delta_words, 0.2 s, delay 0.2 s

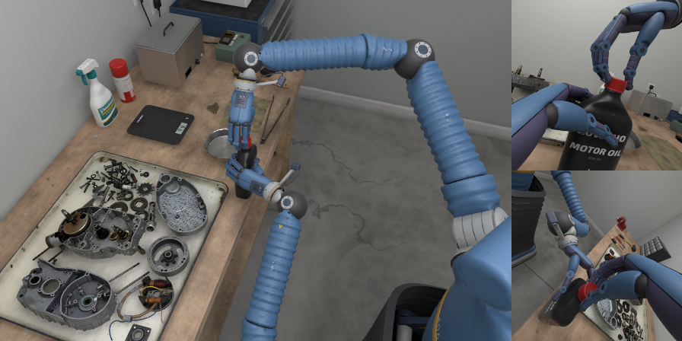R -29 868 847, 0 100 1, -26 1 -97, 34, tips 13 20 145, 24 68 143, 6 69 143, -10 60 137. L -26 961 840, -18 34 92, 95 29 8, 57, tips 16 -7 145, 24 -80 143, 6 -79 143, -10 -79 139. Camera 1978, 0 77 64, 100 0 0

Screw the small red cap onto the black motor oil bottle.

R right 2 down 1 near 2 cw 37 close 15t506549492i496467487m500479491r500501500 L down 3 tipaway 0 close 15t501451497i497534490m500518495r500510498
